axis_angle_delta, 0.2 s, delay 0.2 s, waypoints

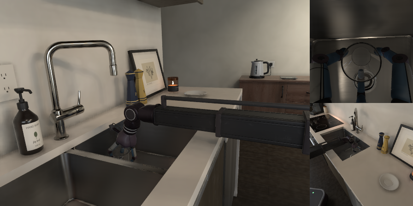R 690 -710 766, 27 -31 -91, -95 -24 -20, 73, tips 0 -45 146, 39 21 146, -40 22 146. Camera 801 169 1232, -30 -92 -25, -95 32 -5

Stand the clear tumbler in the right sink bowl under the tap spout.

position: -0.1 0.0 -0.8; rotation: -0.18 -0.98 0.02 0.3; gripper: 5.8; thumb: 0.1 2.2 -0.5; index: -2.9 -2.3 -1.3; middle: 2.0 -1.1 -0.5
